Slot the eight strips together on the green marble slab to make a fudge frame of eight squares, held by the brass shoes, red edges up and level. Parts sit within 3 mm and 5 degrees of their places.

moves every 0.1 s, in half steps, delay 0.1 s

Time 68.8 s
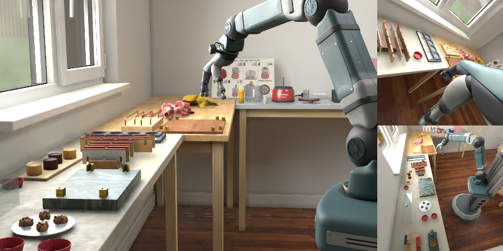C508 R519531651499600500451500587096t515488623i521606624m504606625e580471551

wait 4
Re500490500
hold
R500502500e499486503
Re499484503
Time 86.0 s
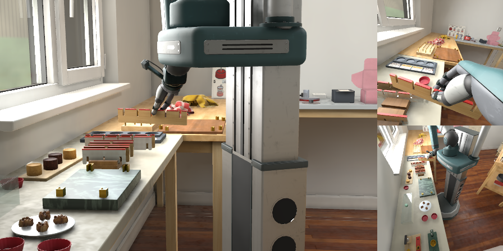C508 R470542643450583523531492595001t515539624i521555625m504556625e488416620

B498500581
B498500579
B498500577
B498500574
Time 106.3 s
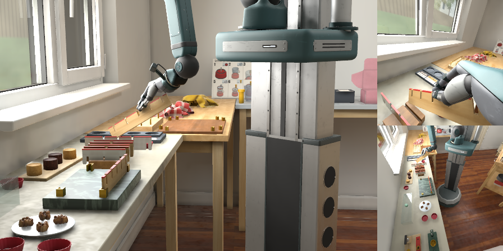C508 R458543672441581501478483596000t516542623i521550625m505554625e493419650

R481502491514490503500
R481502491514490503500
R481502491516490502500
R481502491516490502500
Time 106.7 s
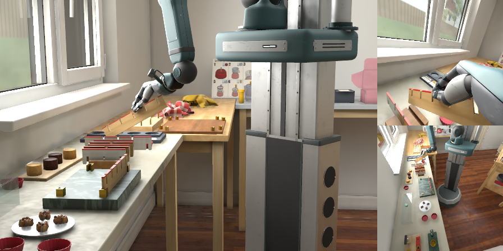C508 R454544670439579505471472592000t516542623i521550625m505554625e490424650

R481502491515490504500
R483502490515490504500
R483502490514490503500
R481504491514490503500
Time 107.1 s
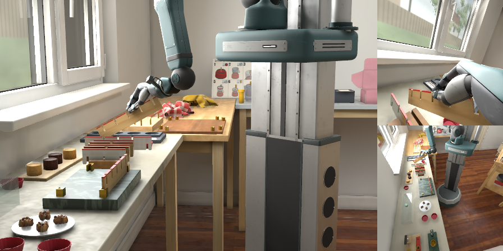C508 R450544669437577510466461585000t516542623i521550625m505554625e487428649

R480506489517490504500
R482510488515492504500
R486518493510494502500
R491524495507496501500
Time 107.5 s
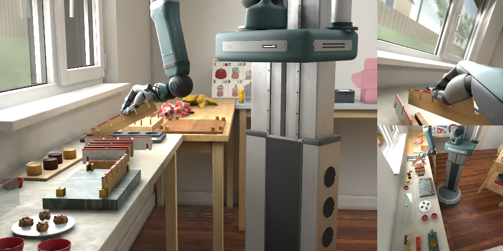C508 R446546667434574515462451578000t516542623i521550625m505554625e483434647

R497518497
R499508498
hold
R500500500
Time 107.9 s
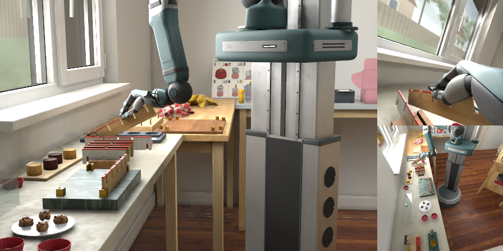C508 R445549666434573515461449576000t516542623i521550625m505554625e482439647

hold
hold
R500508500502500504500
R502514499502502510500
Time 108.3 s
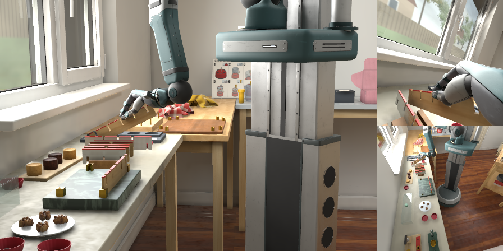C508 R445549666433573516461448576000t516542623i521550625m505554625e482439647

R503516501503502512500
R503514501502502510500
R502508499501502506500
hold
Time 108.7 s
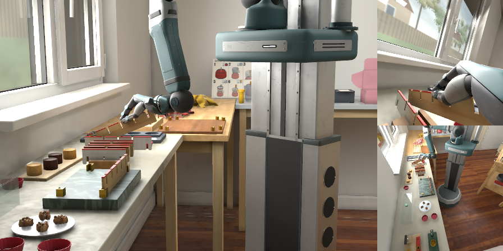C508 R445552666428568517466445576000t516542623i521550625m505554625e481447648

R500500500
R500500500500500500500
R500502500
R500510500501500502500
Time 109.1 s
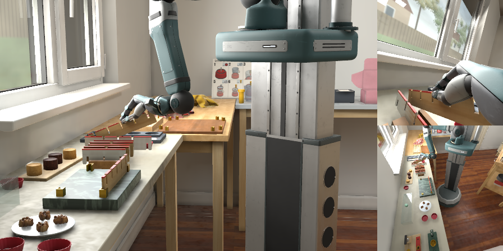C508 R445552666428567517467444576000t516542623i521550625m505554625e481448648

R502518499500500504500
R502522499500502504500
R501520502500500504500
R501512502502500504500
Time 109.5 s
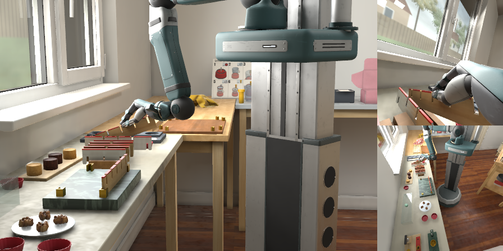C508 R445556666426565518468444576000t516542623i521550625m505554625e481453649

hold
R500500500500500500500
hold
hold
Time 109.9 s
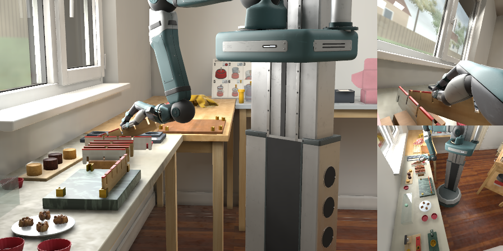C508 R445557667426564518469443576000t516542623i521550625m505554625e481455649

R500502500499500503500
R500506500500500504500
R502508499501500506500
R502510499501500506500
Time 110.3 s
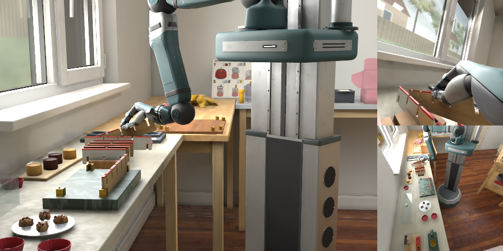C508 R445558667424563518471442576000t516542623i521550625m505554625e481456649

R500510500500500504500
R500510500500500504500
R502512499500500504500
R500514500
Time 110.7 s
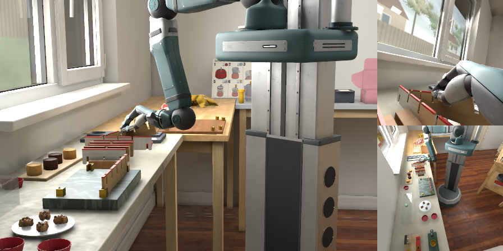C508 R445560666422560518473441576000t516542623i521550625m505554625e481461649

R500510500
hold
hold
Rt501510497i500493497m500496498
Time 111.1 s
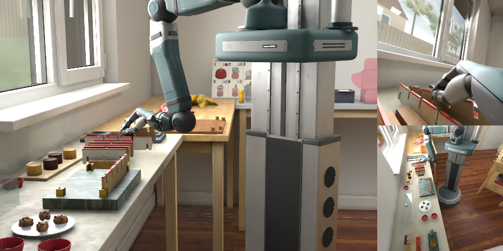C508 R445562666421559519474441576000t516542623i521550625m505554625e481463649

Rt500503499i500498499m500499499
Rt500499500i500501500m500501500
Rt500497500i500503500m500503500
Rt500495500i500505500m500505500
Rt500493500i500509500m500506499
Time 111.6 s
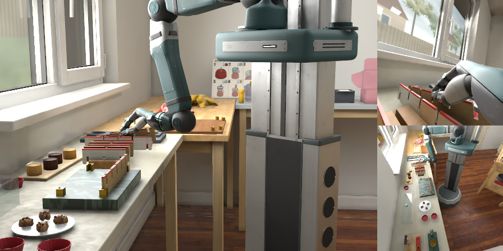C508 R445562666421559519474441576000t516540624i521552625m504555626e481463649

Rt500495500i500507500
Rm500502500
hold
R500498500m500499500
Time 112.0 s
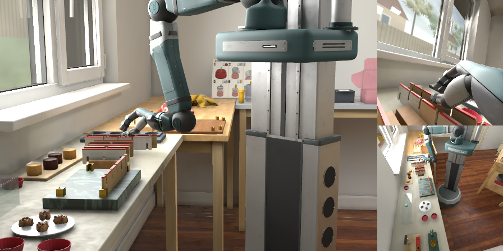C508 R445562666422559519474441576012t516534624i521560625m504561625e481463649

R500496500t499500501
R500492500
R500488500
R500480500
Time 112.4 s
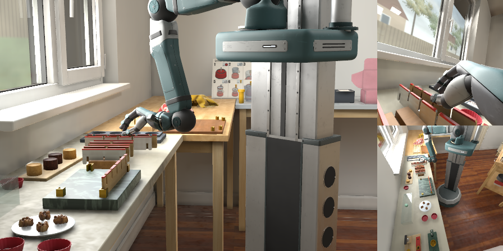C508 R445561666422559519474441576012t515533624i521560625m504560625e481462649

R500474500
R500472500
R500474500
R500482500
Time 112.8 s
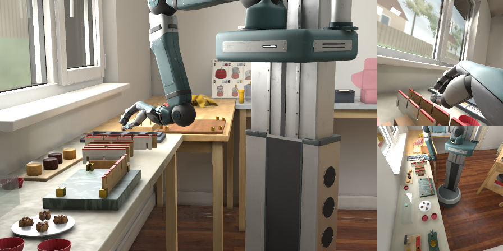C508 R445556666422559518474441576012t515534625i521560625m504560625e481457649

R500490500
hold
hold
hold
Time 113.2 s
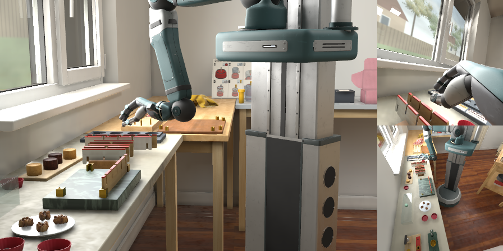C508 R445553666422559519474441576012t515534625i521560625m504560625e481454649

R511492506491504495500
R522484510482506488500
R530480513476508484500
R533484516472510481500
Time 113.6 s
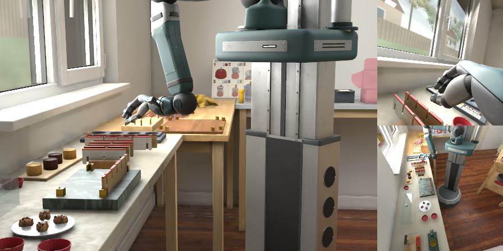C508 R448551668426565515473450582012t515534625i521560625m504560625e482449650

R535490516472512481500
R535494516471512482500
R534496514471512482500
R534498514471512482500
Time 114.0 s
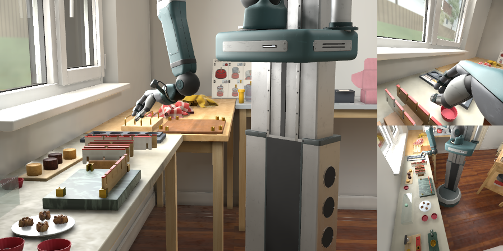C508 R456550671437577506476473593012t515534625i521560625m504560625e488434652

R533498512474512485500
R528498510479510487500
R516498506488506492500
hold
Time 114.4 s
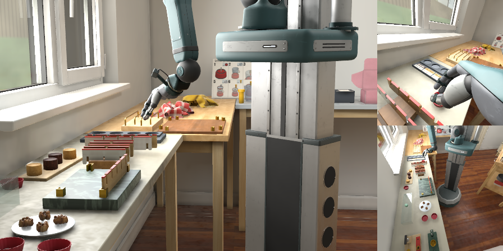C508 R463550673445584497482492598011t515534625i521560625m504560625e493423653

R501500502499500498500
hold
hold
B501500499
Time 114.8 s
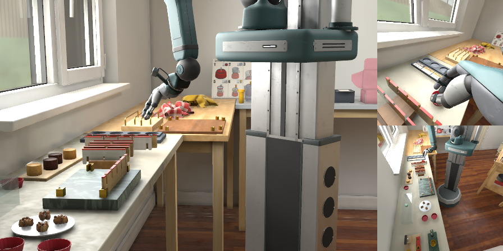C508 R463550673446584496482493598011t515534625i521560625m504560625e494422653

B508500494
B520500484
B534499473
B546498463
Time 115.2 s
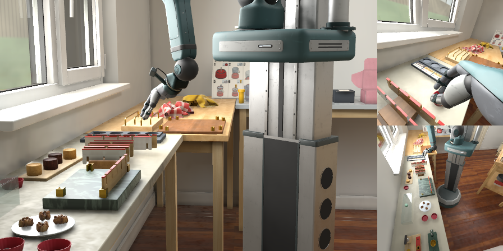C508 R461550672446584498485493599011t515534625i521560625m504560625e492421651

R499500498 B555498458
B559498456
B558497455
B554498457
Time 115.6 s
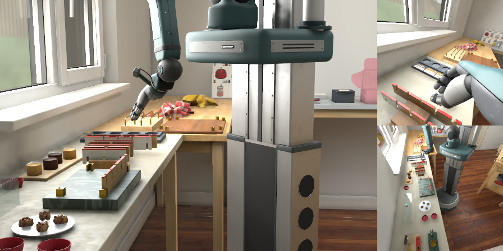C508 R452550668446584505498493600011t515534625i521560625m504560625e481421644

B547498465
B537499473
B524499483
R503500501
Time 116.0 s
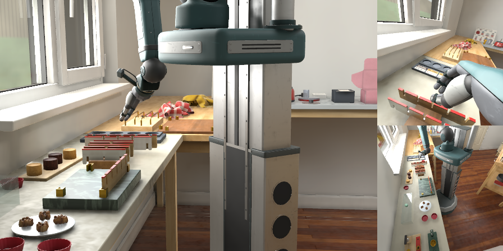C508 R444550666447584510508493599011t515534625i521560625m504560625e470421639

hold
hold
hold
hold
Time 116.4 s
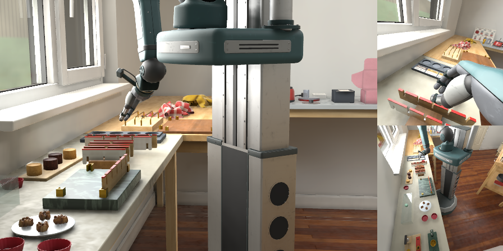C508 R444550666447584510509493599011t515534625i521560625m504560625e468422638

hold
hold
R504520505500502500500
R506540508
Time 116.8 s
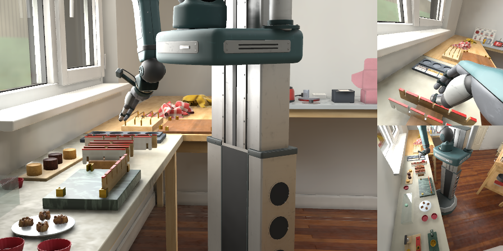C508 R444550666447584511509493599011t515534625i521560625m504560625e468422638

R507542510500502500500
R506534508500502500500
R505520502
R503508501
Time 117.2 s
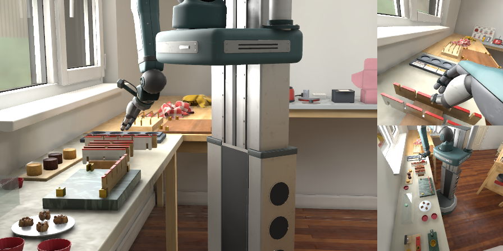C508 R445559668447584511510493599011t515534625i521560625m504560625e468430642

R503504501
hold
hold
hold
R504514500499500498500
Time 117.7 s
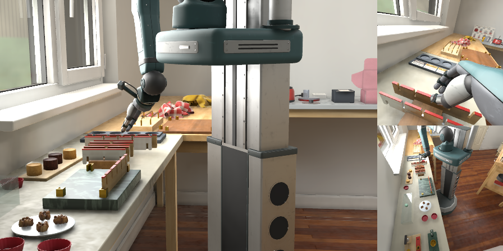C508 R445559668447584511510493599011t515534625i521560625m504560625e468431642

R510526498498500496500
R508530499
R504526500t500506499i500496500m500496500
R502516499t500506499
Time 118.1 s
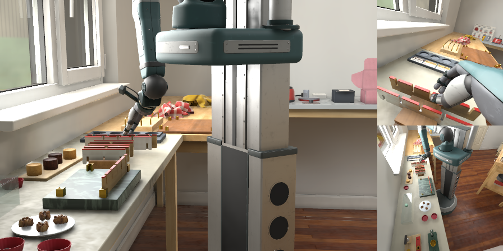C508 R447564668449585511510493599011t515534625i521560625m504560625e468435644

R500506500t500505500i500496500m500496500
R500502500t500501500i500495500m500496500
Ri500499500m500499500
Rt501508497i499496498m500499499
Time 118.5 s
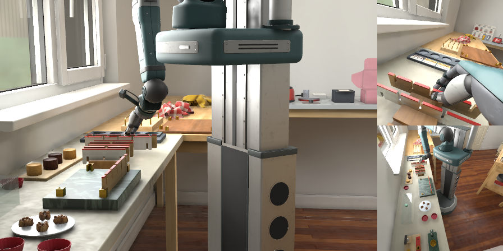C508 R447566668449585511510493599004t515538625i521556626m504556625e468438644

Rt502514495i499493497m500497498
R500496500t502515494i499492496
R500478500i499491497m500495498
R500456500
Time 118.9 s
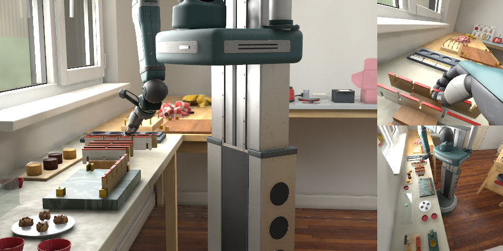C508 R447566668449585511510493599001t515540624i521556625m504556625e468437644

R500434500
R500420500i500490496
R498422501
R497434499
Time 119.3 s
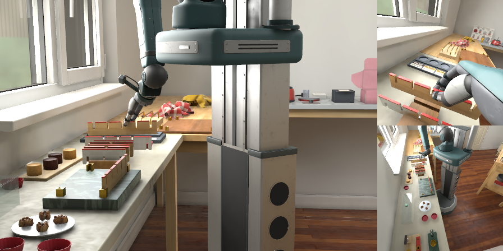C508 R447553668449585511510493599001t515540623i520556625m504556625e470424640

R499458498
R498480501
R498494501
hold
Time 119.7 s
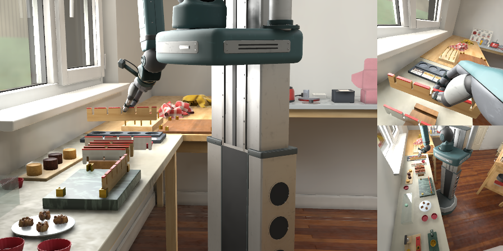C508 R447543668449585511510493599001t515539623i521555625m504556625e472413636

hold
hold
B497500505
B492500514
Rt501513496 B486500524
